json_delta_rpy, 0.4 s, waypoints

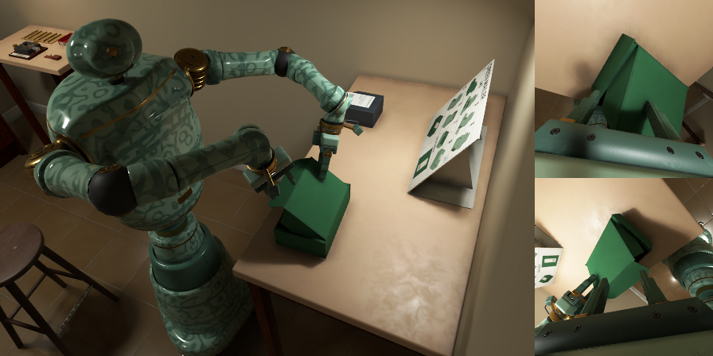R 467 70 241, 5 35 -94, -49 -81 -33, 53. L 469 278 131, -3 -41 -91, 50 -79 34, 80. Base. Camera 911 -503 983, -47 55 -69, 83 55 -12

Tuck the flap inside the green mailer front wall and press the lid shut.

{"right": {"position": {"x": -2.6, "y": 11.8, "z": 0.9}, "rotation": {"roll": -4.4, "pitch": 2.2, "yaw": -25.5}, "grip": 0.42}, "left": {"position": {"x": -0.3, "y": 0.2, "z": -0.1}, "rotation": {"roll": 0.1, "pitch": 0.1, "yaw": -0.1}}, "base": {"forward": 0.0, "left": 0.1, "turn_left": 0.0}}
